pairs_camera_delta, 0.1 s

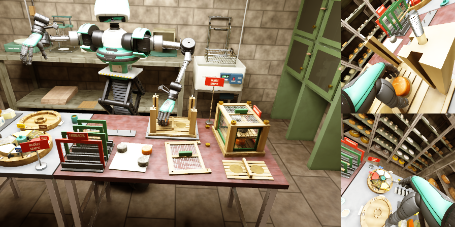R -724 -291 1252, -3 88 47, -29 44 -85, 96, tips 15 -12 123, 21 106 124, 4 106 125, -13 107 122, -28 104 102. L -40 45 1430, -3 88 47, 52 -39 76, 72, tips 15 -3 125, 22 -90 126, 3 -90 126, -13 -90 122, -28 -94 107. Base. Camera 766, 3 -88 -47

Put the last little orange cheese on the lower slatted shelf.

R: position x=+0 y=+0 z=+0 | L: position x=+2 y=-11 z=-10 rotation rx=+0.0 ry=-0.4 rz=-0.2 grip=+1 thumb thumb_x=+0 thumb_y=+0 thumb_z=+0 index index_x=+0 index_y=+0 index_z=+0 middle middle_x=+0 middle_y=+0 middle_z=+0 ring ring_x=+0 ring_y=+0 ring_z=+0 little little_x=+0 little_y=+3 little_z=+1 | base forward=+0 left=+0 turn_left=+0.0
